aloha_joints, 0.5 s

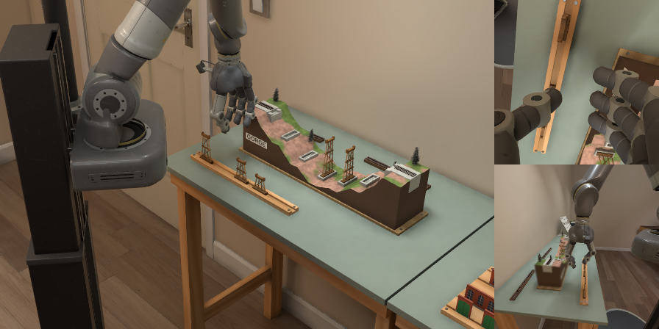R joints 3 29 55 131 -53 42 24, 343 287 150, 3 2 -100, 67 74 4, 32, tips 0 -29 175, 30 27 178, 0 26 178, -30 26 178. Torso joints 884. Base. Camera 170 -1390 1048, 11 84 -52, 99 -12 1
[0.058, 0.507, 0.956, 2.290, -0.930, 0.741, 0.419, 0.21, 0.000, -0.029, 0.175, 0.030, 0.027, 0.178, 0.000, 0.026, 0.178, -0.030, 0.026, 0.178, 0.884, 0.000, 0.000, 0.000]

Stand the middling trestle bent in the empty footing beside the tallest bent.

[-0.254, 0.540, 0.804, 2.335, -0.997, 0.623, 0.928, 0.21, 0.000, -0.029, 0.176, 0.030, 0.027, 0.178, 0.000, 0.026, 0.178, -0.030, 0.027, 0.178, 0.884, 0.000, 0.000, 0.000]
